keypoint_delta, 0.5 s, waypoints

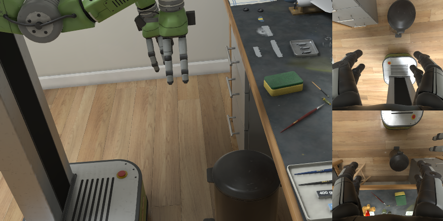R -27 488 869, -1 100 0, 1 0 100, 126, tips 18 -74 147, 18 74 147, -18 74 147, -18 -74 147. L -72 580 1098, 17 98 10, -10 11 -99, 114, tips 18 66 147, 18 -64 147, -18 -64 147, -18 64 147. Camera 1409, -7 59 81, 99 11 0

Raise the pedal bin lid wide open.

R508500502503500500503500500r500500500 L487628455544495530562468497t500494500i500507500m500507500r500493500
